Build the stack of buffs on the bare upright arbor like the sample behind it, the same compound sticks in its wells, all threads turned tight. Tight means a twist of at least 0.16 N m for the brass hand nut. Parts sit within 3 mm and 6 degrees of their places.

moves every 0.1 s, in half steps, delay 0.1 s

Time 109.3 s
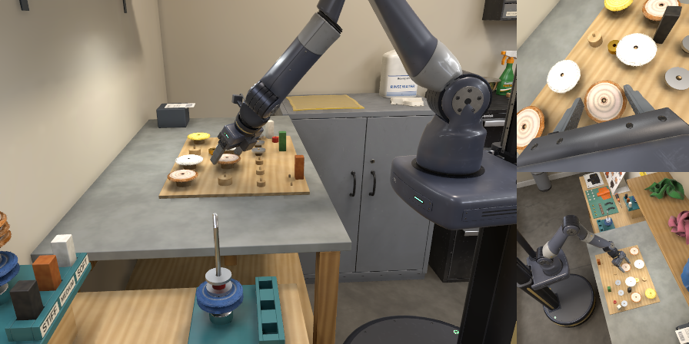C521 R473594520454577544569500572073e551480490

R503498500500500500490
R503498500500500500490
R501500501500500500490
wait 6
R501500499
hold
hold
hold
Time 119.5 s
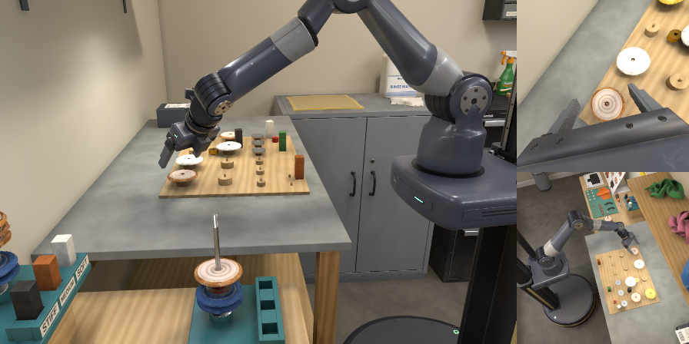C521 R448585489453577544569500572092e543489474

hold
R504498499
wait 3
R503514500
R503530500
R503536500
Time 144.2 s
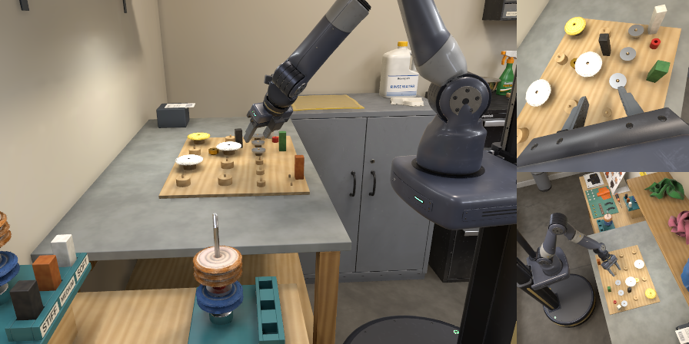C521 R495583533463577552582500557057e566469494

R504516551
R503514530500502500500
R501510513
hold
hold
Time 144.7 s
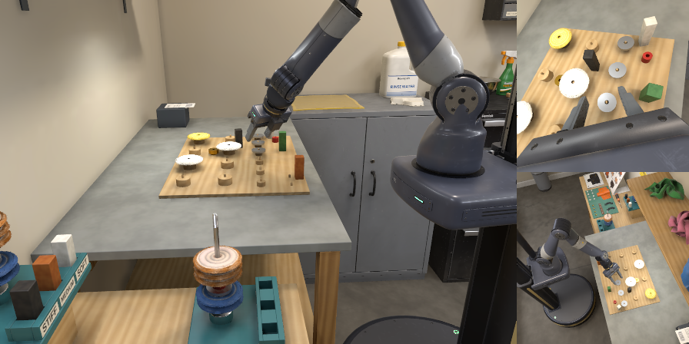C521 R495587546465577554584500555057e563472501

hold
hold
hold
R503500497
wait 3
R500514500
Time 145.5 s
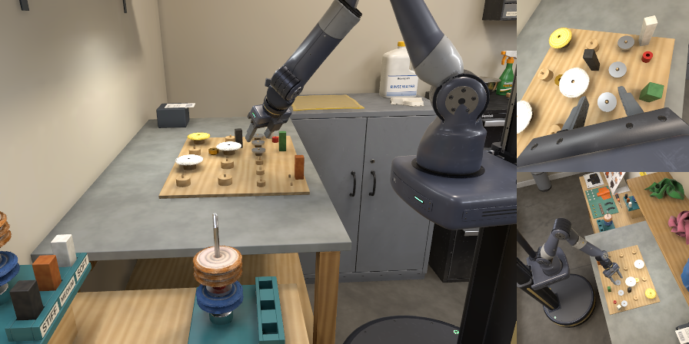C521 R496587545465577554584500555057e563472500

R499530501
R500536503
R500532503
R501526501
R503518500
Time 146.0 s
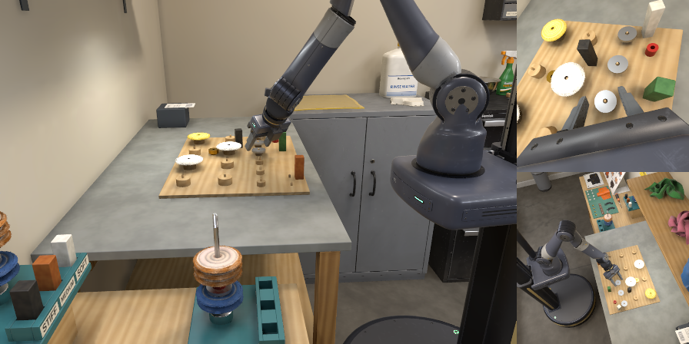C521 R495595546465577554584500555057e557476502

R503510500
hold
hold
R500498500500500500460
R500498500500500500460
R501498499500500500460
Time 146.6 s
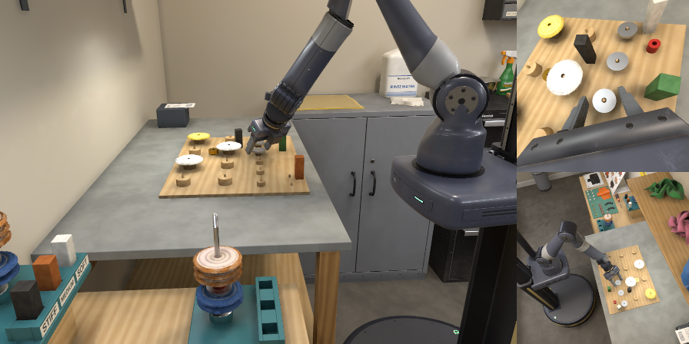C521 R495596546465577554584500554056e556477503

R503498500500500500460
R503498500500500500490
R500500500500500500490
R500500500499500501490
hold
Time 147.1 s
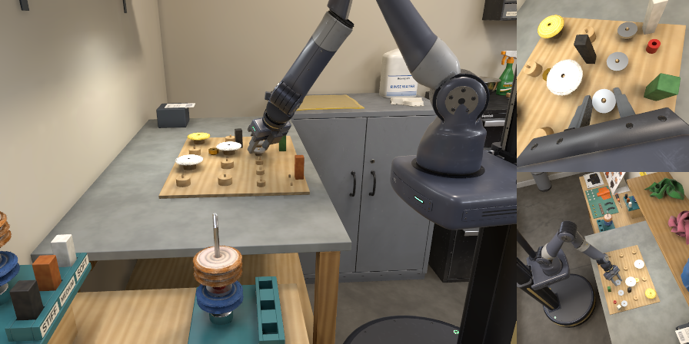C521 R495596546465577554584500555041e556477502

hold
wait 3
R503482500
R501464499
R501446486500498500500
R499438466503496500500
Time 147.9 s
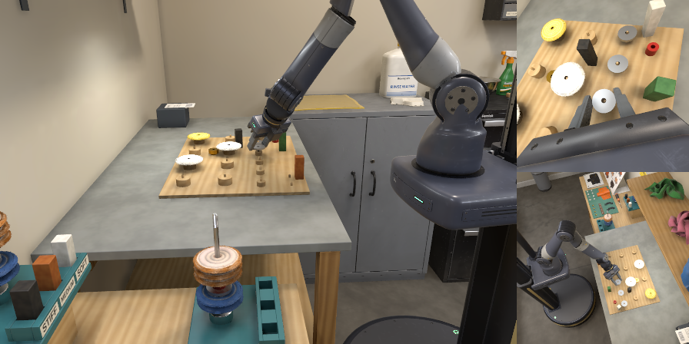C521 R495591545465577553584500555041e561473501

R494440435503490500500
R491450410500484500500
R489464396500478500500
R487474392500476500500
R487482392499476501500
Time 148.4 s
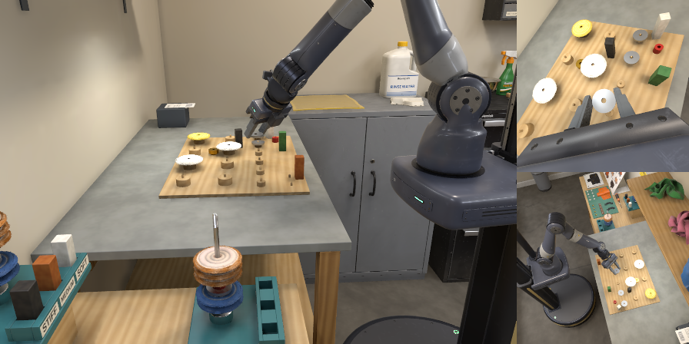C521 R493578524458576549575500566041e570466489

R489486391497476500500
R487486389499474499500
R487486389500474500500
R487488389499476501500
R487488389499476501500
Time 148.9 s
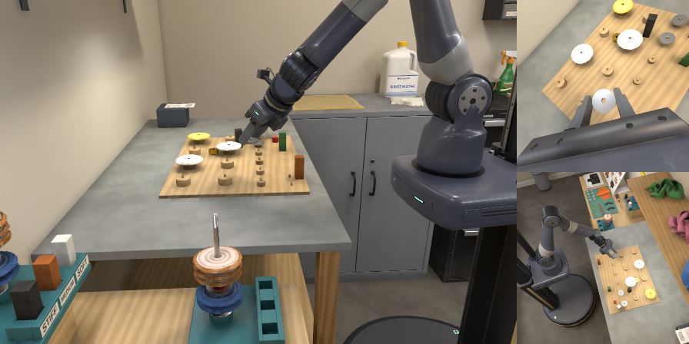C521 R490575496449577539560500580041e574464481

R487488389500474500500
R487488389500474500500
R487488389500476500500
R487488389499476499500
R489486391497476500500
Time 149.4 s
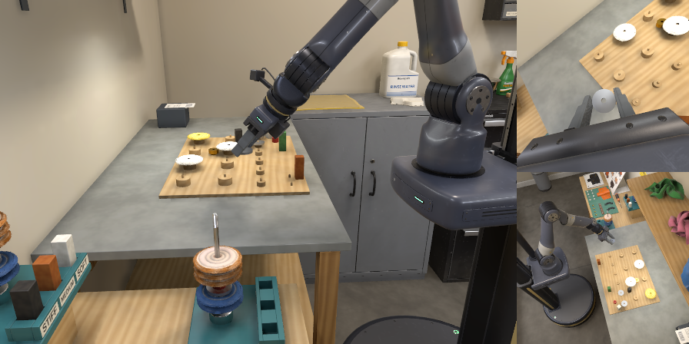C521 R486571463441576525538499592041e575465469

R489486391499476501500
R490488389500474500500
R489488388500474500500
R490486389499476501500
R490486389499476501500
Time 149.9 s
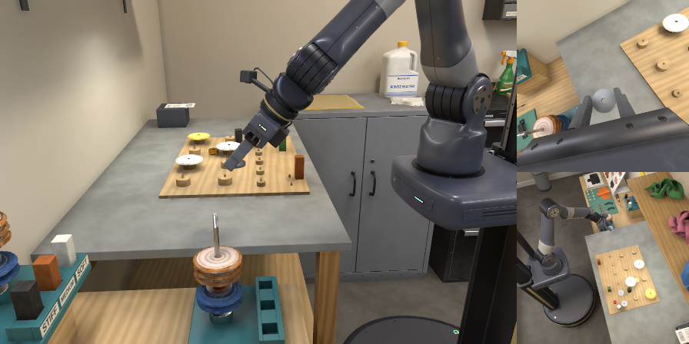C521 R484569435437577512519499598041e575467462

R489486391500474500500
R489488393500476500500
R491490399497480500500
R492492406497482500500
R493498416499488501500
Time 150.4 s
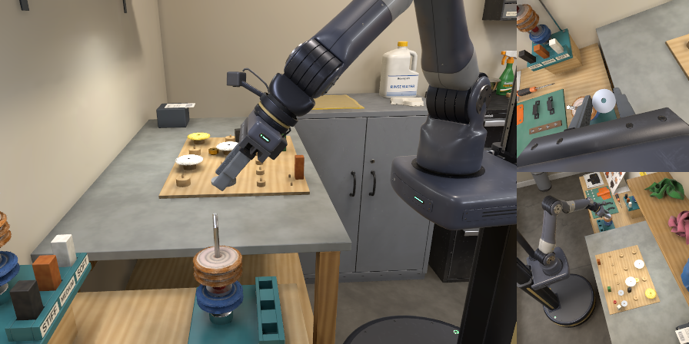C521 R481566402436577497496500600041e572473450

R494504429500494500500
R496510449
R498514472
R499516490
R500518497
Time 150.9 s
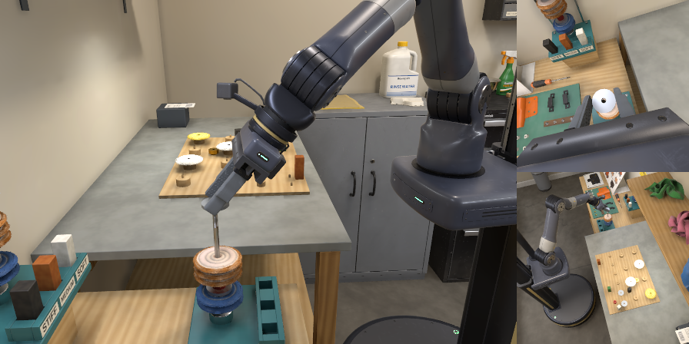C521 R480569388436577495491500600041e569479442

R501518501
R503516503
R503508503
hold
hold
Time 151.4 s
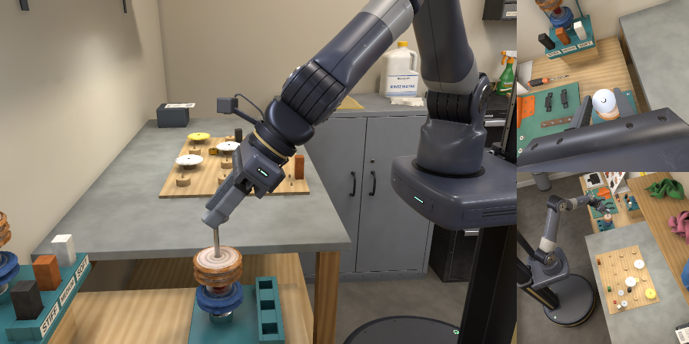C521 R480573387436577495491500600041e568480441

hold
R500498503
R500498506
R500498506
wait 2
R500512503
R500530503
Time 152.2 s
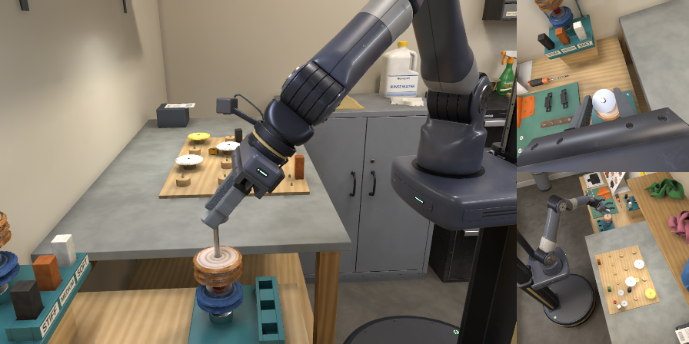C521 R479574388436577494491500600041e567481441

R501548501
R501556501
R501548501
R501534501
R501522501
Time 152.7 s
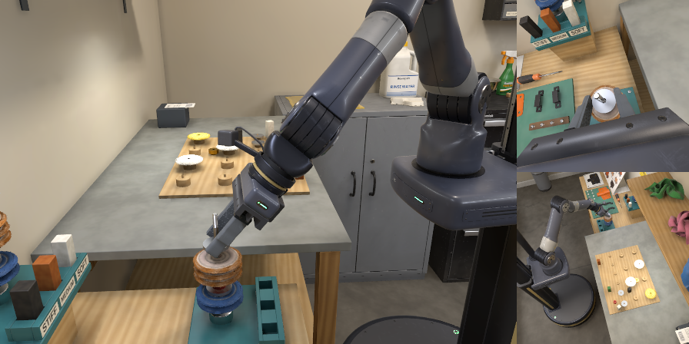C521 R479586388436577495491500600041e563486437

R501516501499500501513
R501508501
R503504503
hold
hold
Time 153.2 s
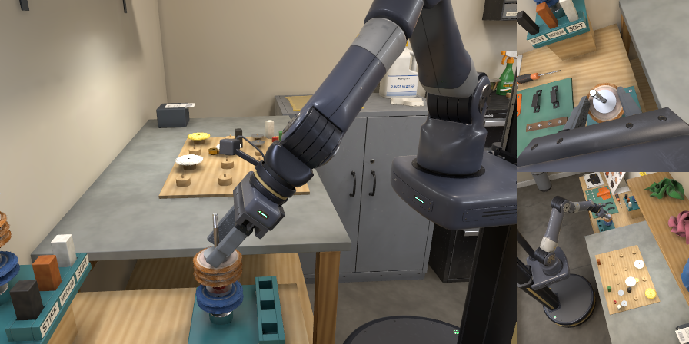C521 R479588388435576494491500600053e563487437

hold
R515486505
R531470510
R538458533
R539460562501504499483
R530470589500514500500
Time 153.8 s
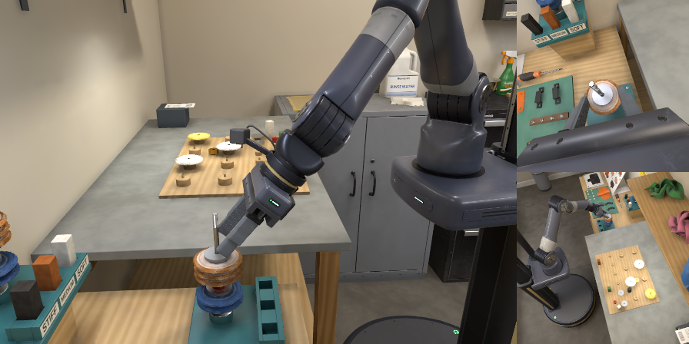C521 R485582392436576494492500600054e569479442

R523484601500522500500
R517492610500528500500
R515496614500532500500
R512498617501534499500
R512498614501534499500
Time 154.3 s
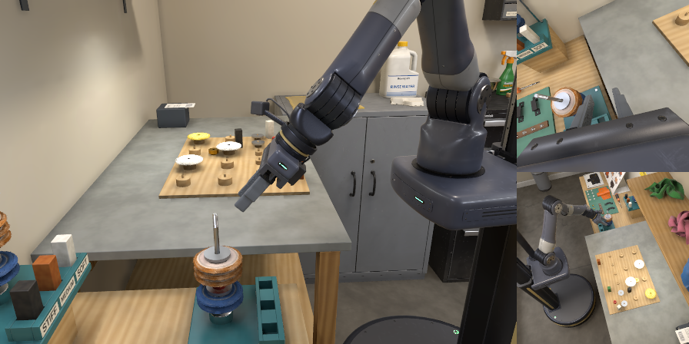C521 R490579420436576509515500599037e572471453

R514498615500536500500
R514498615500536500500
R514498615500536500500
R515498614500534500500
R515498614500534500500
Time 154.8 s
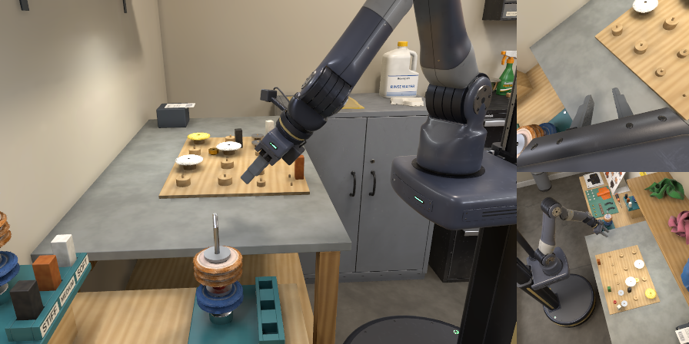C521 R493579451443577529546501589037e573467463

R515498614500536500500
R514498612501536499500
R515498614501534499500
R515498614501534501500
R517498612501534501500
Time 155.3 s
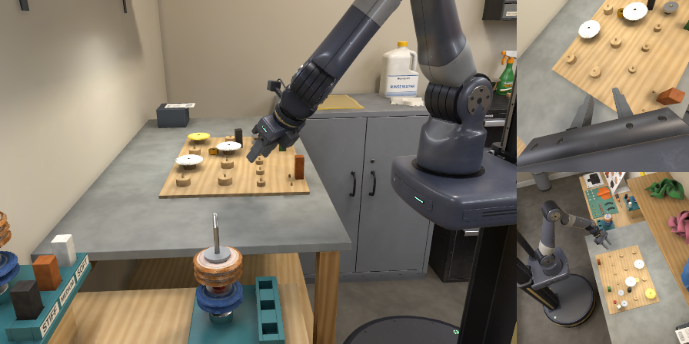C521 R497578482455577546572500570037e572466473

R518498611500534500500
R518498611500534500500
R517498612500536500500
R515498611501536499500
R517498610501534499500
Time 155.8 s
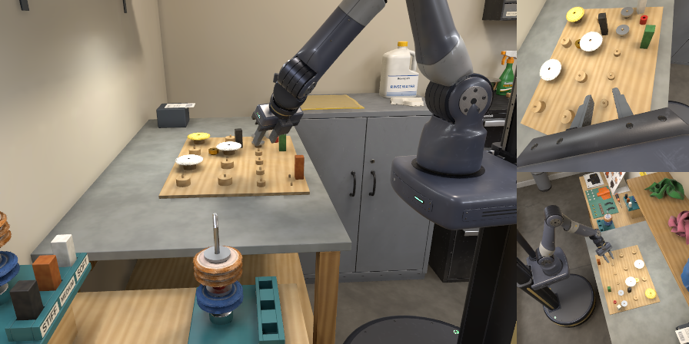C521 R501578512472577557590501543037e569466483

R518498608501534501500
R518496611501536501500
R515496608500534500500
R516498605501534499500
R517500604501534499500
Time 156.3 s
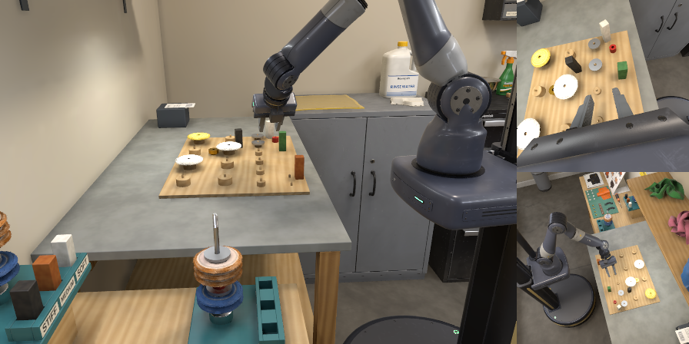C521 R505578542492577563599500512037e565469496

R517504601501532501500
R517506598501530501500
R515510593500526500500
R514516585500522500500
R511528577501514499500
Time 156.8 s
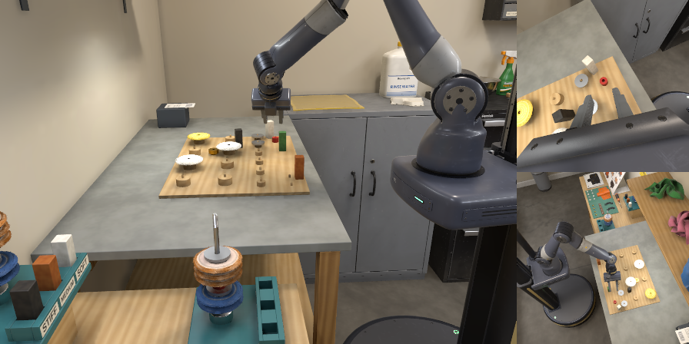C521 R509580568510577563599500484037e559476509

R507536561501506499500
R504534537501502501500
R502528517
R501516504
hold
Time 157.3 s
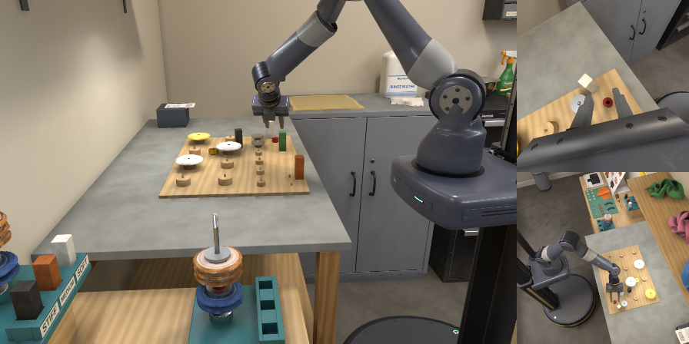C521 R510589580513577563598500479037e555482516

hold
hold
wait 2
R504500496
hold
hold
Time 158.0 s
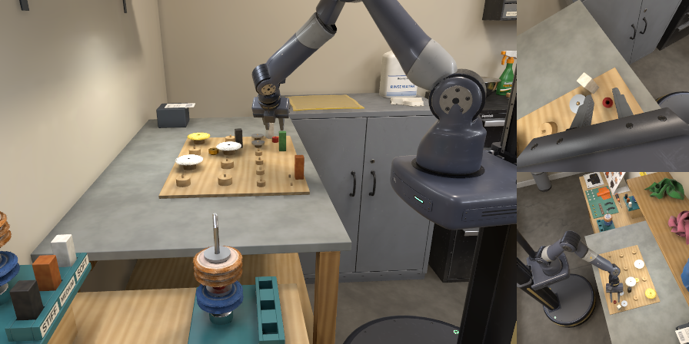C521 R511589579513577563598500479037e555482516

R501498499
hold
R501502499
R500514500
R501528501
R501534501
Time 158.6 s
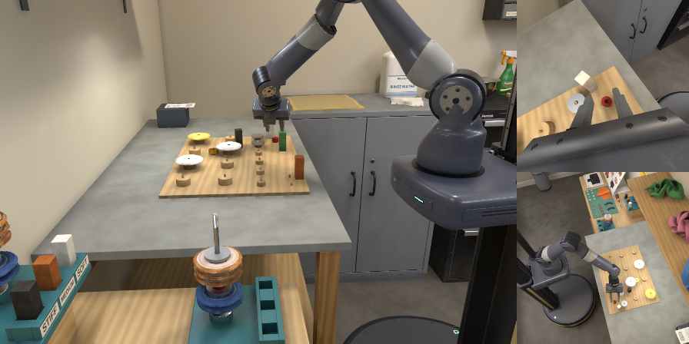C521 R510591579513577563598500479037e555483516

R503532500
R501524499
R501518499
hold
hold
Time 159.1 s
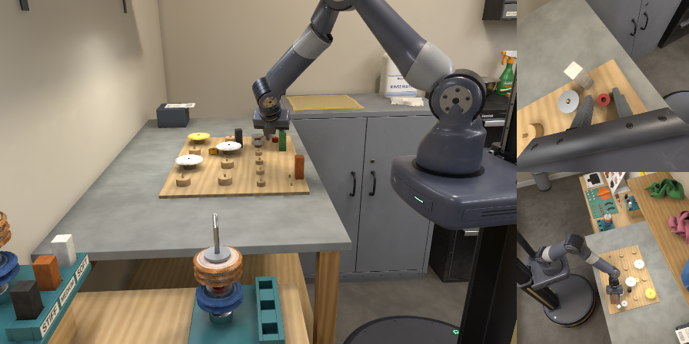C521 R510598579513577563598500479037e551487518

R503498500500500500463
hold
hold
hold
hold
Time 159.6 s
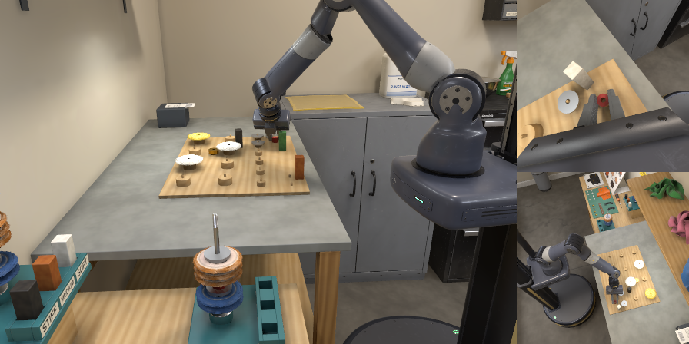C521 R511598579513577563598500479021e551487518

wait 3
R501484499
R500466497
R500446492
R499436482500498500500
R493430457500490500500
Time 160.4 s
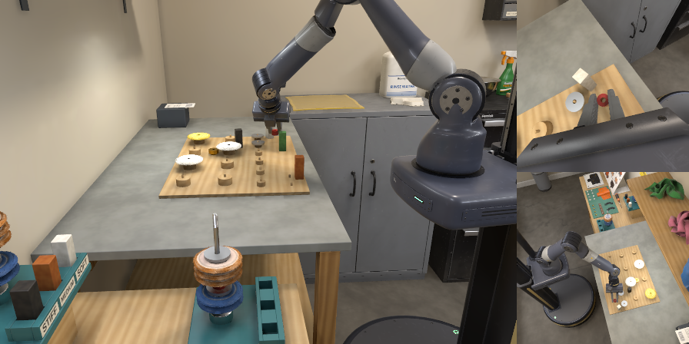C521 R510588577513577563598500480021e556481514

R489434432500482500500
R485446413500474500500
R484460403500468500500
R483472402500468500500
R481480397500468500500
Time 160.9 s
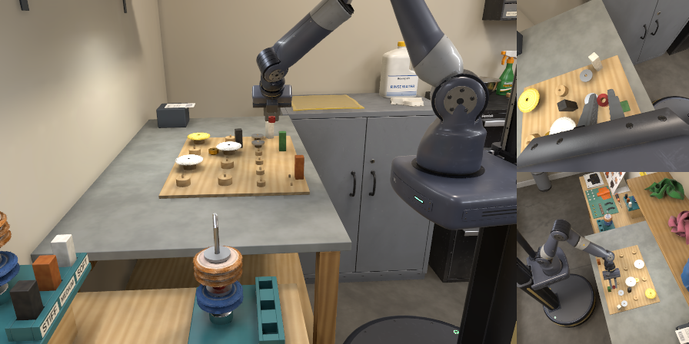C521 R507575557499576565600500501021e564471503

R480486396499468499500
R482488395499468499500
R482492395500468500500
R482492395499466501500
R480492396497466500500
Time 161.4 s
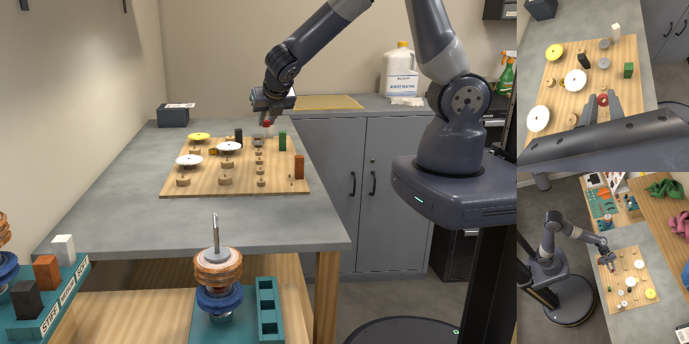C521 R501572526478576561594500534021e572465488

R480492396499468499500
R482494395500468500500
R482492395499468501500
R482492395499466501500
R482492395500466500500
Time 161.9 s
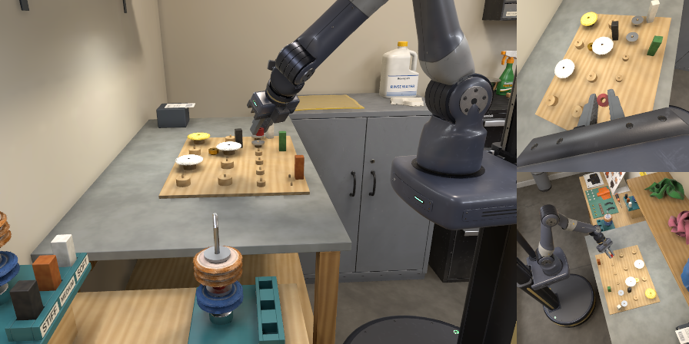C521 R496570497461576551579500561021e576463478

R482492392500466500500
R480492393499468499500
R482492395499468499500
R482492395499468501500
R483492393499468501500
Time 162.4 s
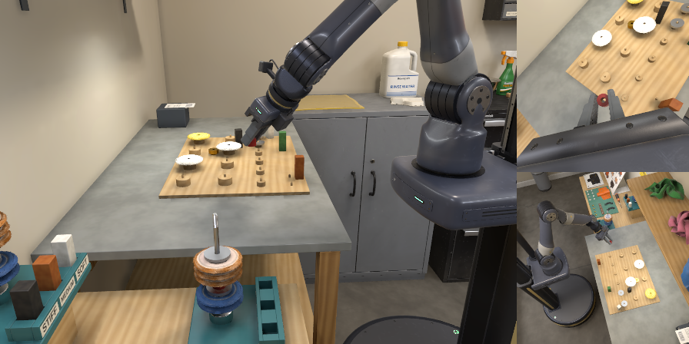C521 R491568467447577537557500582021e578463470

R482492392499466501500
R483492393500466500500
R483492393500466500500
R485492392499468499500
R485492392497468500500
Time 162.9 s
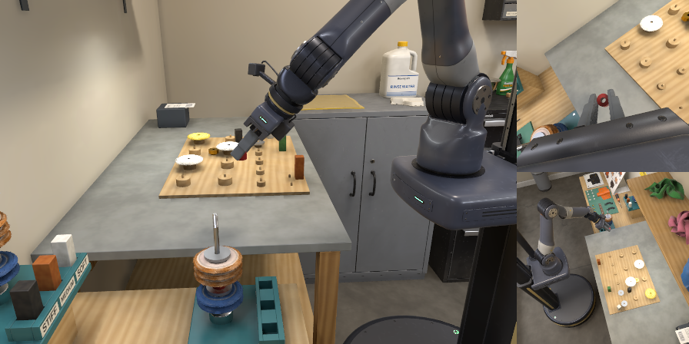C521 R486566438439577520530499595021e577466462

R485490392499466501500
R485490392500466500500
R486490393500468500500
R486494399499470501500
R487496406499476501500
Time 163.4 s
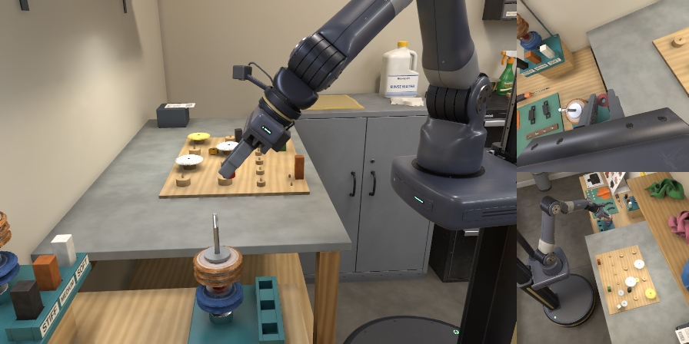C521 R482564408436577501500499600021e574470453

R489498412497482500500
R490502422500490500500
R491506437500494500500
R495512459
R497516476
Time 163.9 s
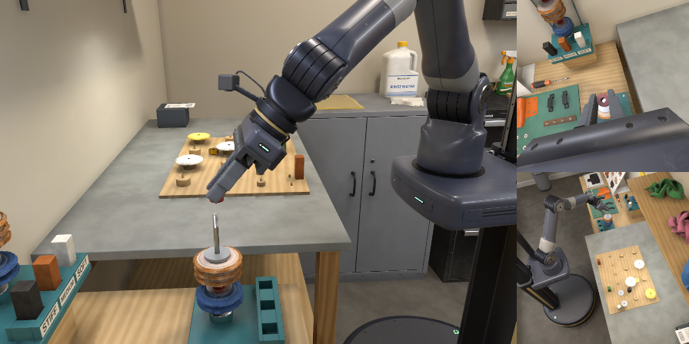C521 R480566389436577495491500600021e570477444

R500518492
R500518500
R501516504
R503516503
hold
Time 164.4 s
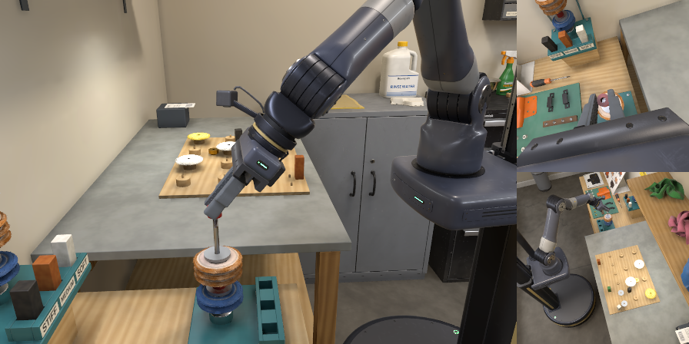C521 R480571387436577494491500600021e568480442

R501502501
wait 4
R501496504
hold
R501498504
hold
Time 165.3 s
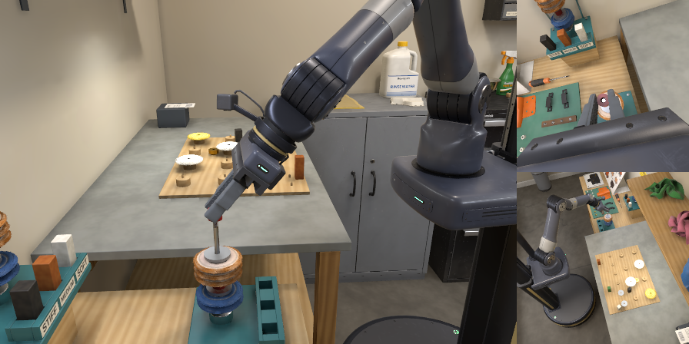C521 R480571388436577494491500600021e568480442

hold
R501512501
R501528501
R501544501
R501548501
R501542501
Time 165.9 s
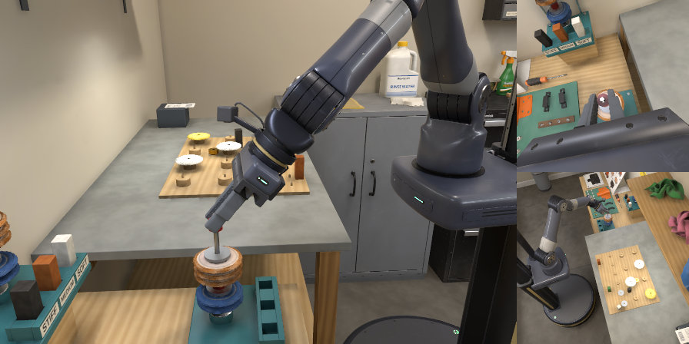C521 R480579388436577495491500600021e565484439

R501530501
R501522501
R501514501499500501513
R501508501
hold
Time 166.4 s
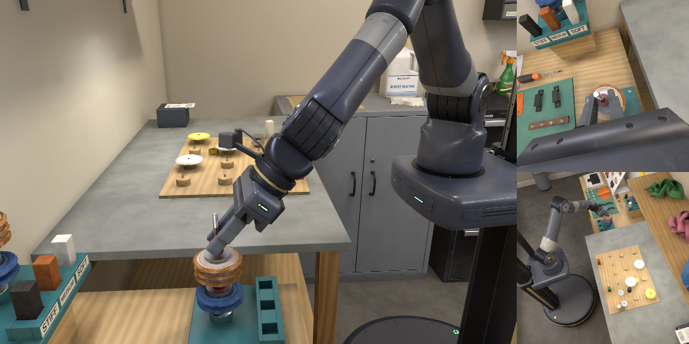C521 R479586387436576494491500600027e563486437

hold
hold
hold
R515480505500500500523
R532462511
R540456537500502500500
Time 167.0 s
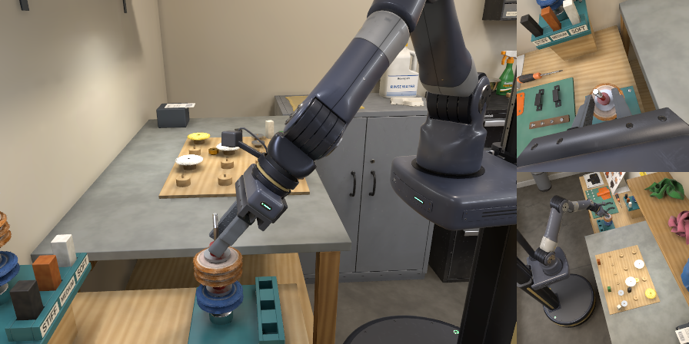C521 R483582388436576494491500600044e566483439

R534464566500504500500
R523478593500510500500
R516490605500516500500
R510498614499522499500
R508500615500526497500
